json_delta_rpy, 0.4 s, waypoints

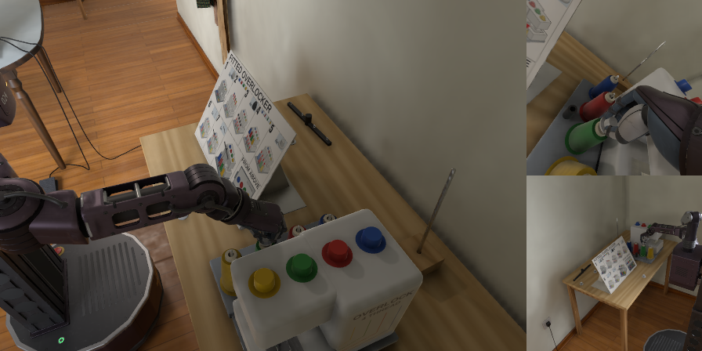R 547 -488 163, 3 -1 -100, 98 -21 3, 8, tips 11 27 104, 21 46 105, 4 49 105, -9 36 47, -18 35 43. Base. Camera 389 -883 769, 26 65 -72, 92 -39 -2

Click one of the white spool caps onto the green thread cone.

{"arm": {"position": {"x": -1.1, "y": 0.3, "z": -20.7}, "rotation": {"roll": 0.0, "pitch": 0.1, "yaw": 0.1}, "grip": 0.00, "thumb": {"thumb_x": 2.6, "thumb_y": 20.0, "thumb_z": -7.6}, "index": {"index_x": -2.6, "index_y": -9.7, "index_z": -4.3}, "middle": {"middle_x": 1.0, "middle_y": -11.0, "middle_z": -5.0}, "ring": {"ring_x": -0.2, "ring_y": -0.3, "ring_z": 0.2}, "little": {"little_x": 0.3, "little_y": 0.0, "little_z": -0.1}}}
